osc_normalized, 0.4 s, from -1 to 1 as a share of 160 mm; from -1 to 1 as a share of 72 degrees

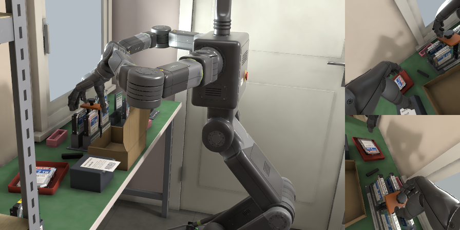R 513 65 943, 0 -1 -100, 73 68 0, 44, tips 15 17 124, 21 76 126, 4 76 125, -13 76 121, -28 78 109. L 401 298 992, 0 0 -100, -100 -7 0, 92, tips 15 7 124, 21 -100 125, 4 -101 125, -13 -101 121, -27 -97 106. Base. Camera -247 1502 1452, 26 -91 -33, -96 -29 5

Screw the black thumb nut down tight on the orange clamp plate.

[0.000, 0.001, 0.006, -0.003, -0.001, 0.030, 0.08, 0.000, 0.000, 0.000, 0.000, 0.000, 0.000, 0.000, 0.000, 0.000, 0.000, 0.000, 0.000, 0.000, 0.000, 0.000, 0.000, 0.000, 0.000, 0.000, 0.000, 0.000, -0.92, 0.000, 0.000, 0.000, 0.000, 0.000, 0.000, 0.000, 0.000, 0.000, 0.000, 0.000, 0.000, 0.000, 0.000, 0.000, 0.000, 0.000, 0.000]
